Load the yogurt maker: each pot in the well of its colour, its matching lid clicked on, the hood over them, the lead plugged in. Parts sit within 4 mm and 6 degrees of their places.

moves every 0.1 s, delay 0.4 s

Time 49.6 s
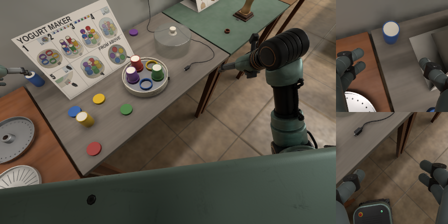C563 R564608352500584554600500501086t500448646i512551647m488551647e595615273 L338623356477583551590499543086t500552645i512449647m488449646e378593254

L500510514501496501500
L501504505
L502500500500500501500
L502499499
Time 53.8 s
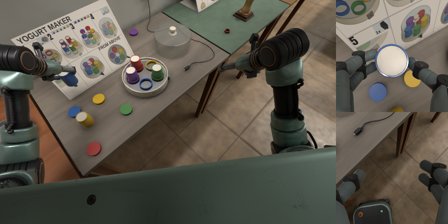C563 R564608352500584554600500501086t500448646i512551647m488551647e594615273 L396618357488583554598500521044t500531645i512471646m488470646e402613259

hold
hold
hold
L500499499
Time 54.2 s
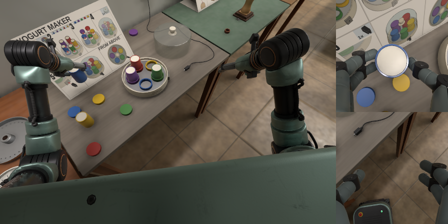C563 R564608351500584554600500501086t500448646i512551647m488551647e594615272 L403619361489583555598500520044t500531645i512471646m488470646e411616264

L499499499
L499499499
hold
hold
B500498501
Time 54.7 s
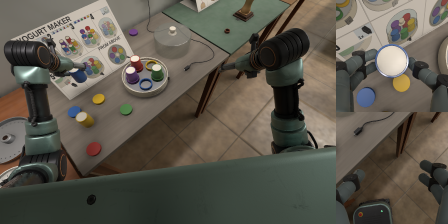C563 R564608352500584554600500501086t500448646i512551647m488551647e594615272 L402619362489583555598500520044t500531645i512471646m488470646e411616264

B500491504
B500481509
B500471514
B500461518
B500451522
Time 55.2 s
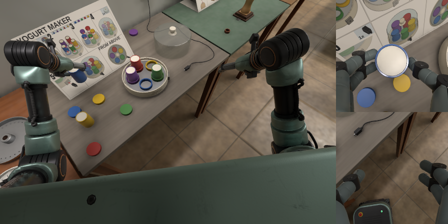C563 R564608352500584554600500501086t500448646i512551647m488551647e595615273 L402619362489583555598500520044t500531645i512471646m488470646e411616264

B500444526
B501437529
B501434531
B501431533
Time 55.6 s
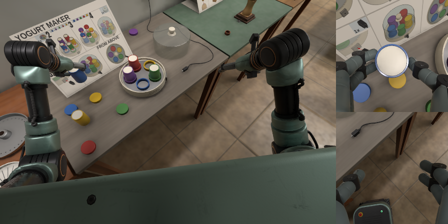C563 R565608352500584554600500501086t500448646i512551647m488551647e598615274 L403619362489583555598500520044t500531645i512471646m488470646e414616264

B501430533
B501432531
B501435530
B501438530
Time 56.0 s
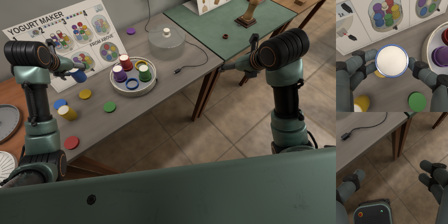C563 R564608352500584554600500501086t500448646i512551647m488551647e595615273 L402619362489583555598500520044t500531645i512471646m488470646e411616264

B500446526
B500452522
B500461518
B500469515
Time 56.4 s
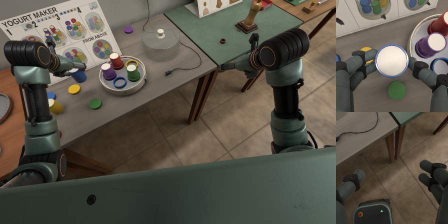C563 R564608352499584554600500501086t500448646i512551647m488551647e594615273 L402619362489583555598500520044t500531645i512471646m488470646e411616264

B500480510
hold
hold
hold
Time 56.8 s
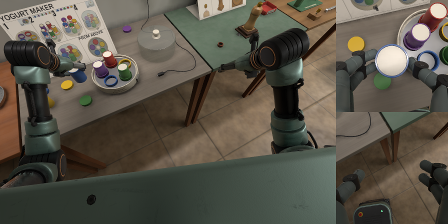C563 R564608352499584554600500501086t500448646i512551647m488551647e593615273 L402619362488583555598500520044t500531645i512471646m488470646e410616264

hold
hold
hold
L510500502500501500500
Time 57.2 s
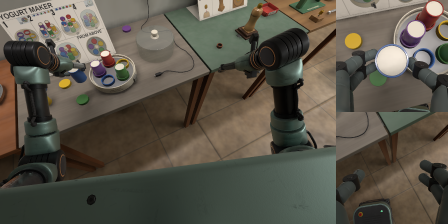C563 R564608351499584554600500501086t500448646i512551647m488551647e593615272 L402619362488583555598500520044t500531645i512471646m488470646e410616263

L518504506500503500500
L529507511500505500500
L537509515500507500500
L541511516500507500500
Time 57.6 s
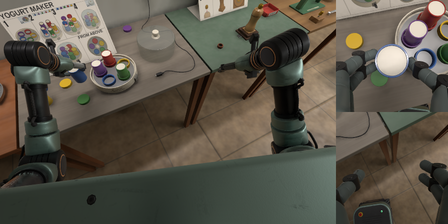C563 R564608352500584554600500501086t500448646i512551647m488551647e595615273 L402619362489583555598500520044t500531645i512471646m488470646e411616264

L540512515501507500500
L529512510501506500500
L518511506500504500500
L507506502500502500500
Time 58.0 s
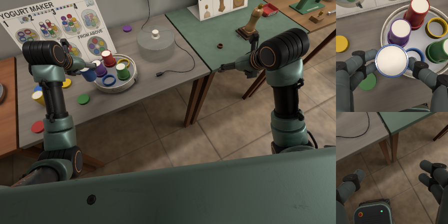C563 R564608352500584554600500501086t500448646i512551647m488551647e595615273 L414622366493583556599500513044t500531645i512471646m488470646e423618268

hold
hold
hold
hold
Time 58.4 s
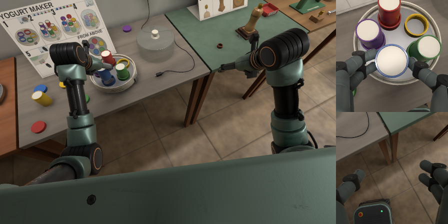C563 R564608351499584554600500501086t500448646i512551647m488551647e594615272 L426628372497583556600500505044t500531645i512471646m488470646e436619270

hold
L499498498
hold
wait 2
L498503499
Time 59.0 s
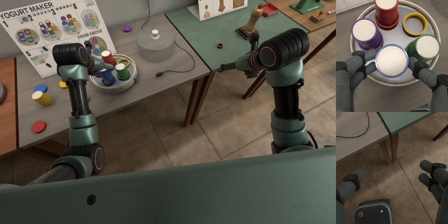C563 R564608351499584554600500501086t500448646i512551647m488551647e594615272 L427629372498583556600500504044t500531645i512471646m488470646e436619270

L497507500
L497512500
L499513499
L500513498
L499509498
